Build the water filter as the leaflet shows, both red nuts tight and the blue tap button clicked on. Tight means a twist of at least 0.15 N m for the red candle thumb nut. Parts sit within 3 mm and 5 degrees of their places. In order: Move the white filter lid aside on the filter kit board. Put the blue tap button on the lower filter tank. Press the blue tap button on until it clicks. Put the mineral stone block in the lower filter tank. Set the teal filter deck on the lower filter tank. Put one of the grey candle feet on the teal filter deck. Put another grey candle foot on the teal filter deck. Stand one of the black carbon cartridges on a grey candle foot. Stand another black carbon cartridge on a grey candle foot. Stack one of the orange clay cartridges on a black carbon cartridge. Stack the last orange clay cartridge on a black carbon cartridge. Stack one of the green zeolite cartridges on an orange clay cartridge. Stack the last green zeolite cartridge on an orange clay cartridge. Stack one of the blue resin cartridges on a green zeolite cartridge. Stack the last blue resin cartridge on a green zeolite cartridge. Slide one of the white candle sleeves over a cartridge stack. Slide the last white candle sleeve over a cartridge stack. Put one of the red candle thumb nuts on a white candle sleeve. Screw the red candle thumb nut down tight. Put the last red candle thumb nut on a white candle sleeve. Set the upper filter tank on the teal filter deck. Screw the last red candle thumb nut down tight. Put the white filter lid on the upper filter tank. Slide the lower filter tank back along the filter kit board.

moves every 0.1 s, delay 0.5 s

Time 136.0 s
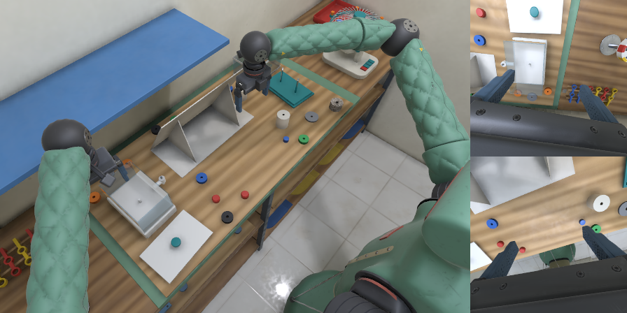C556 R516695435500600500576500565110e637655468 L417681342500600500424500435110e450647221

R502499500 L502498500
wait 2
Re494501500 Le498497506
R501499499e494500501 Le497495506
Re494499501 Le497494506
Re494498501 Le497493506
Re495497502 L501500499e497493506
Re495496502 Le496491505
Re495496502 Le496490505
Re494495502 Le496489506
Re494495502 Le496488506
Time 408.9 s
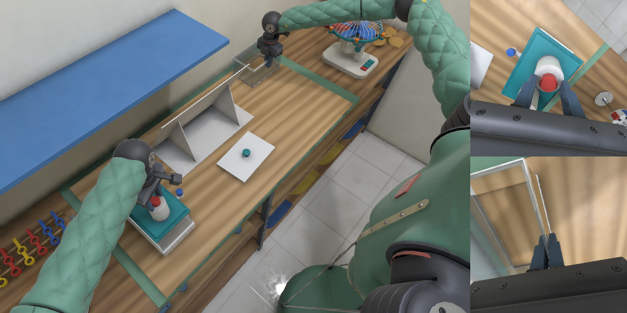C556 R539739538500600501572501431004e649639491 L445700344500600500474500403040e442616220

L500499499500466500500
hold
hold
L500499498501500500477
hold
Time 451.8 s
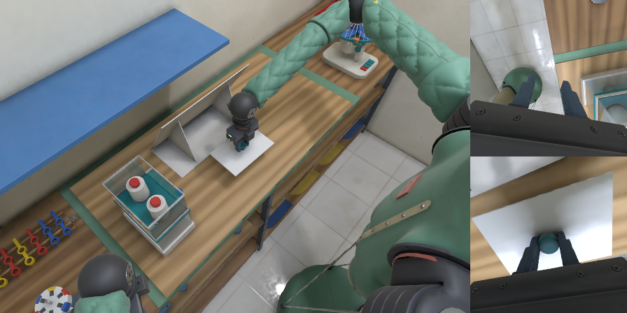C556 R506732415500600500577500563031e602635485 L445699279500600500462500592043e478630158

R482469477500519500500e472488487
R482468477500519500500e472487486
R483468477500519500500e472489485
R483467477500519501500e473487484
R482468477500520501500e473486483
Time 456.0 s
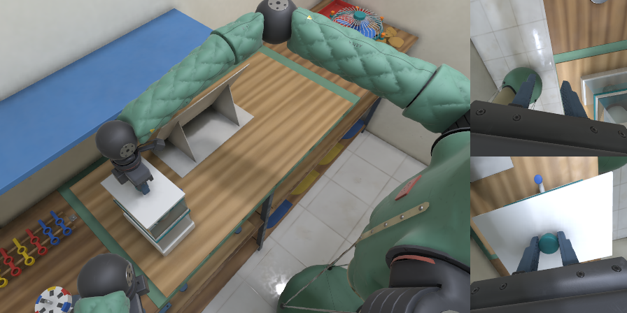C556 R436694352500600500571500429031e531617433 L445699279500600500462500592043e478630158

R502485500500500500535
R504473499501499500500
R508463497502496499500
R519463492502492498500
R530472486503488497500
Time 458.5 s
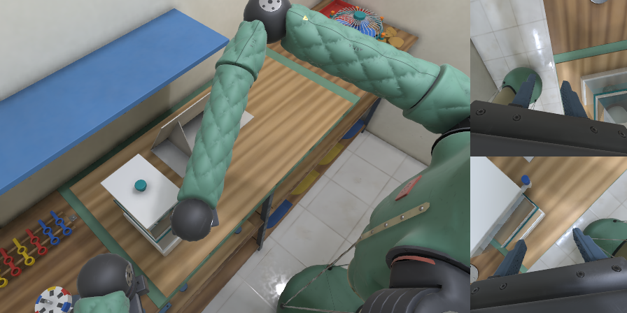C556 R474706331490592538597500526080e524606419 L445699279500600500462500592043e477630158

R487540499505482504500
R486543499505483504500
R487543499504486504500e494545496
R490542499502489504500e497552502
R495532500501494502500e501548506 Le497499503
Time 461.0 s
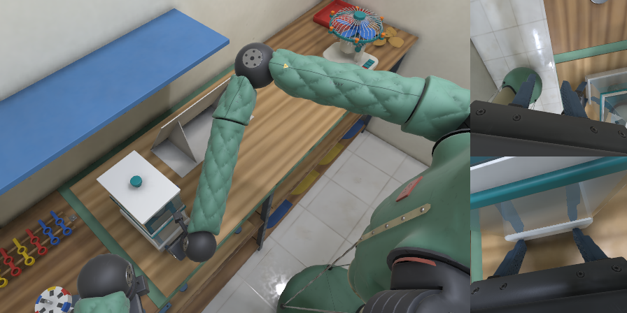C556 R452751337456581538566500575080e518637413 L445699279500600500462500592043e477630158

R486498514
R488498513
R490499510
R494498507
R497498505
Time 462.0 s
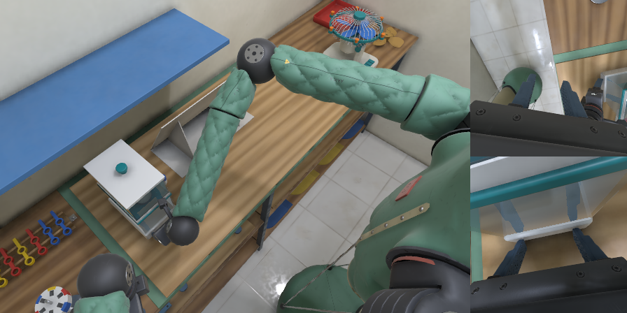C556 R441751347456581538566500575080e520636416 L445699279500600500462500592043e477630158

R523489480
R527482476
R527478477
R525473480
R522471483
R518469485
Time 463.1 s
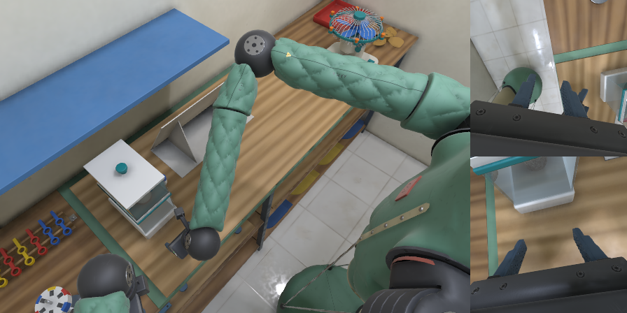C556 R457737333455581539566500575080e518628414 L445699279500600500462500592043e478630158

hold
hold
R501499500
hold
hold
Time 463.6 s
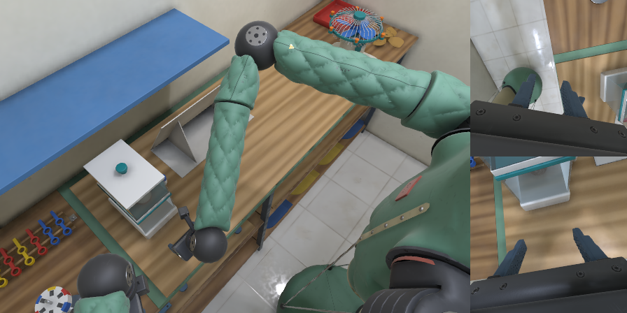C556 R461728330455581539566500575080e519622413 L445699279500600500462500592043e477630158

hold
hold
hold
hold
hold
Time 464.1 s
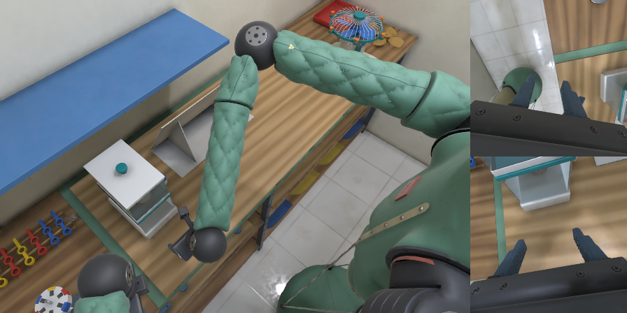C556 R461728330456581539566500575080e519622413 L445699279500600500462500592043e477630158

hold
hold
hold
hold
hold
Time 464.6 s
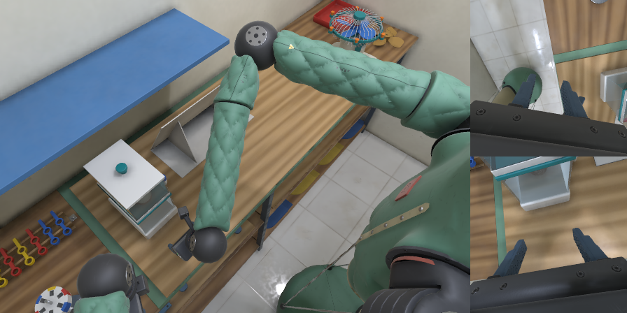C556 R461728330456581539566500575080e519622413 L445699279500600500462500592043e477630158

done
